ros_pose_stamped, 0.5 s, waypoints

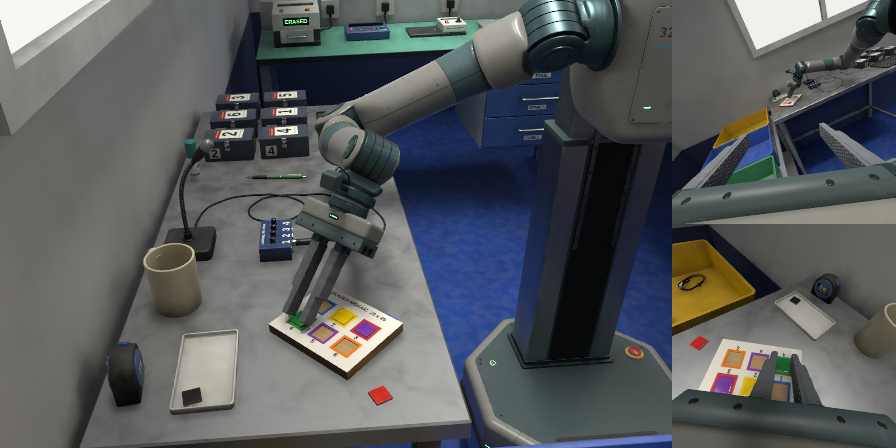R 404 -702 37, 47 -48 -74, -71 -70 0, 24. L 526 24 254, -8 -95 -31, -96 15 -23, 128. Camera 1110 -669 615, -86 3 -52, 6 100 -4
right_pose: {position: {x: 0.4037, y: -0.7017, z: 0.0373}, orientation: {x: 0.860, y: -0.362, z: 0.331, w: 0.139}}
right_gripper: {position: 0.0240}
left_pose: {position: {x: 0.5260, y: 0.0242, z: 0.2544}, orientation: {x: 0.473, y: -0.658, z: 0.446, w: 0.380}}
left_gripper: {position: 0.1280}

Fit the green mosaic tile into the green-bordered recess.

right_pose: {position: {x: 0.4044, y: -0.7023, z: 0.0353}, orientation: {x: 0.860, y: -0.362, z: 0.331, w: 0.139}}
right_gripper: {position: 0.0192}
left_pose: {position: {x: 0.5262, y: 0.0242, z: 0.2542}, orientation: {x: 0.473, y: -0.658, z: 0.446, w: 0.380}}
